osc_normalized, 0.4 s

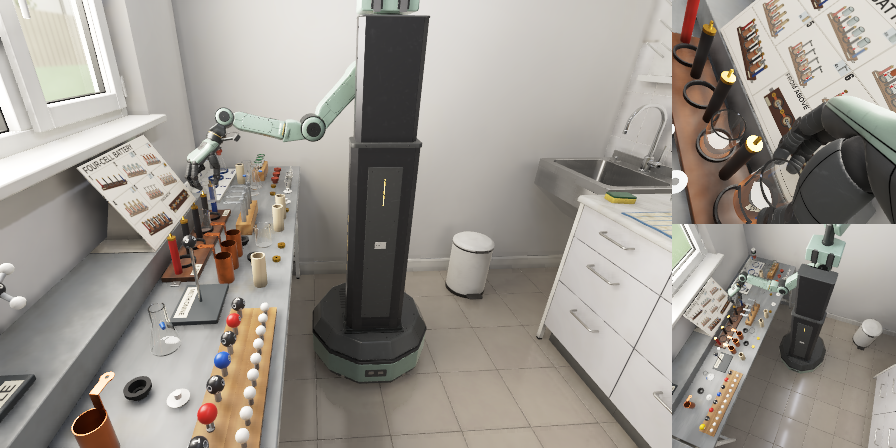R -100 685 164, 1 -1 -100, -65 76 -2, 50, tips 20 20 149, 31 89 150, 9 90 150, -13 52 67. Base. Camera -1436 253 627, 90 -5 -44, -5 -100 1

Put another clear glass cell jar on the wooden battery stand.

[-0.017, 0.001, -0.223, 0.000, 0.000, 0.000, 0.39, 0.000, 0.000, 0.000, 0.000, 0.000, 0.000, 0.000, 0.000, 0.000, 0.000, 0.000, 0.000, 0.000, 0.000, 0.000]
